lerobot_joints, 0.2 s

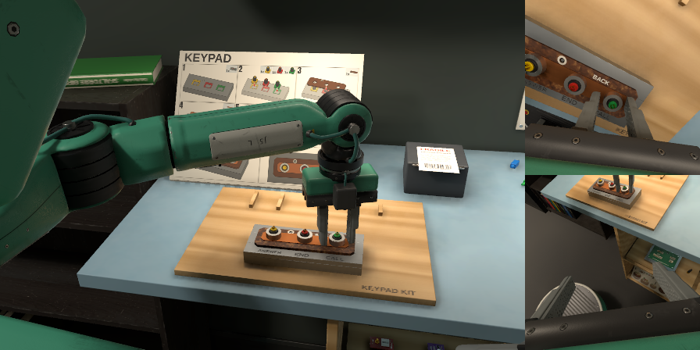R joints 0 62 40 143 -77 89 3, 374 -320 184, 49 55 -68, 72 -69 -4, 110. L joints 91 -3 -87 58 -90 93 84, 666 -110 57, 0 0 -100, 39 -92 0, 35. Torso joints 527. Camera 0 -205 523, 84 28 -46, 30 -95 -3
{"right_j1.pos": 0.1, "right_j2.pos": 61.7, "right_j3.pos": 39.7, "right_j4.pos": 143.0, "right_j5.pos": -76.7, "right_j6.pos": 88.8, "right_j7.pos": 3.0, "right_grip.pos": 100, "left_j1.pos": 91.5, "left_j2.pos": -3.2, "left_j3.pos": -87.3, "left_j4.pos": 58.1, "left_j5.pos": -90.1, "left_j6.pos": 92.8, "left_j7.pos": 84.2, "left_grip.pos": 32, "t1.pos": 527.3}

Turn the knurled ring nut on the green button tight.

{"right_j1.pos": 0.1, "right_j2.pos": 61.7, "right_j3.pos": 39.7, "right_j4.pos": 143.0, "right_j5.pos": -76.7, "right_j6.pos": 88.8, "right_j7.pos": 3.0, "right_grip.pos": 100, "left_j1.pos": 91.5, "left_j2.pos": -3.3, "left_j3.pos": -87.3, "left_j4.pos": 57.9, "left_j5.pos": -90.1, "left_j6.pos": 92.9, "left_j7.pos": 86.2, "left_grip.pos": 32, "t1.pos": 527.4}
